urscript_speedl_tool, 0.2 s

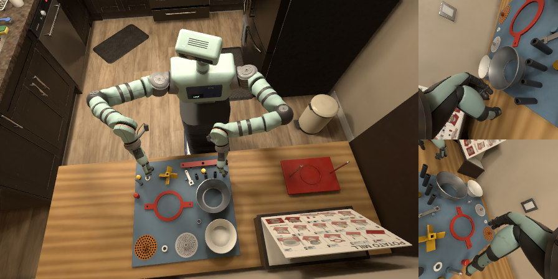R -293 921 316, -14 99 -4, 49 4 -87, 81, tips 13 -10 103, 18 89 104, 3 90 105. L 69 1046 340, 36 93 -9, 22 1 98, 31, tips 13 -18 104, 18 -61 106, 4 -61 105. Base. Camera 1207, -1 90 43, 100 1 0

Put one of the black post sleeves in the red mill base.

speedl(in_tool([0.000, 0.000, 0.000, 0.00, 0.00, 0.00]), a=5) # right
rq_move(0) # right
set_thumb([0.000, 0.000, 0.000]) # right
set_index([0.000, 0.000, 0.000]) # right
set_middle([0.000, 0.000, 0.000]) # right
speedl(in_tool([0.065, 0.005, 0.138, 0.06, -0.32, 0.23]), a=5) # left
rq_move(158) # left
set_thumb([0.000, 0.000, 0.000]) # left
set_index([0.000, 0.000, 0.000]) # left
set_middle([0.000, 0.000, 0.000]) # left
set_base([0.000, 0.000, 0.00])
